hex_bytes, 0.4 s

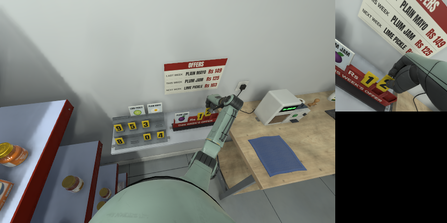R 287 687 624, 1 99 16, -19 -15 97, 0, tips 19 47 148, 27 65 149, 5 66 150, -16 61 145. Base. Head -6 49. Camera 852, 0 75 66, 100 0 0

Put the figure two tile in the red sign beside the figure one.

7D57E28757F5877838FFF800800800800800800800800800800800800800800800800800
